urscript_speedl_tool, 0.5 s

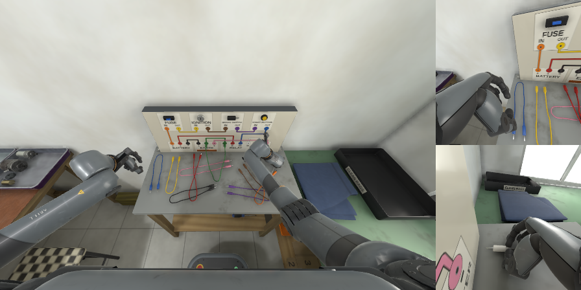R 328 701 492, 14 90 41, 88 7 -47, 0, tips 18 36 106, 25 54 108, 6 44 68, -13 41 61. L -330 529 344, 37 92 12, 56 -11 -82, 11, tips 17 -27 107, 26 -65 109, 6 -44 75, -13 -40 67. Base. Head 0 49. Camera 698, 0 75 66, 100 0 0

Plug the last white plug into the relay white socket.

speedl(in_tool([0.008, 0.003, -0.065, 0.00, 0.00, 0.00]), a=5) # right
rq_move(255) # right
set_thumb([-0.001, -0.001, 0.002]) # right
set_index([0.000, 0.000, 0.002]) # right
set_middle([0.000, 0.001, -0.006]) # right
set_ring([0.000, 0.002, -0.005]) # right
speedl(in_tool([0.000, 0.000, 0.000, 0.00, 0.00, 0.00]), a=5) # left
rq_move(226) # left
set_thumb([0.000, 0.000, 0.000]) # left
set_index([0.000, 0.000, 0.000]) # left
set_middle([0.000, 0.000, 0.000]) # left
set_ring([0.000, 0.000, 0.000]) # left
set_base([0.000, 0.000, -0.002])
set_head([0.00, 0.00])
